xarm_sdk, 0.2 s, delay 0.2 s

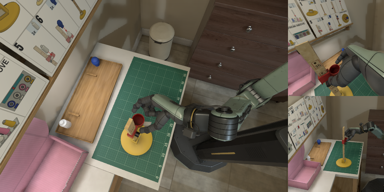R 131 491 260, -2 79 -61, 100 3 0, 35, tips 20 18 149, 20 94 150, 8 52 89, -14 48 79. Base. Camera 10 513 810, 33 -11 -94, -35 -94 -1
arm.set_servo_cartesian([131.3, 490.7, 260.2, 179.6, -52.3, 91.8])
arm.set_gripper_position(262)
arm.move_thumb(19.8, 18.3, 148.8)
arm.move_index(19.7, 93.6, 150.0)
arm.move_middle(8.0, 52.2, 89.1)
arm.move_ring(-13.6, 48.2, 79.1)
base.move(0.0, 0.0, 0.0)

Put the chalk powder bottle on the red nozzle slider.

arm.set_servo_cartesian([142.3, 478.0, 283.5, 181.2, -53.4, 88.8])
arm.set_gripper_position(257)
arm.move_thumb(19.8, 19.3, 148.8)
arm.move_index(19.7, 92.7, 150.0)
arm.move_middle(8.0, 52.2, 88.8)
arm.move_ring(-13.6, 48.1, 79.6)
